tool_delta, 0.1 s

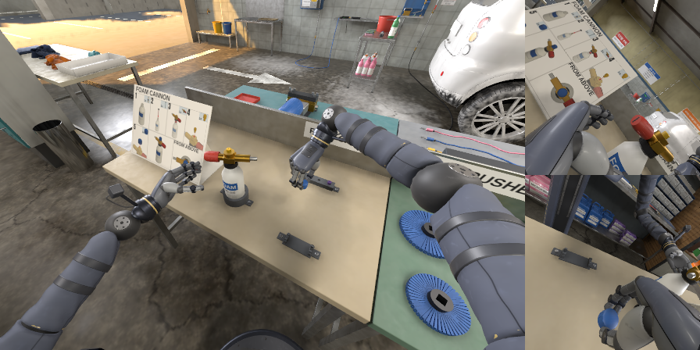R 136 473 443, 0 100 0, -79 0 -61, 24, tips 15 25 124, 24 63 125, 6 64 125, -10 40 60, -21 40 54. L -198 417 419, 95 1 32, 32 0 -95, 88, tips 15 5 124, 21 -98 126, 4 -99 125, -12 -99 122, -27 -99 105. Base. Head 5 45. Camera 1362, 0 70 71, 100 0 0

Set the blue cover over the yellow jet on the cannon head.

R475510453500500509485t501513497i499493498m500495498r500501497l500500499 L500500500500500500501t500500500i500500500m500499500r500500500l500500500 B500500500 E500500
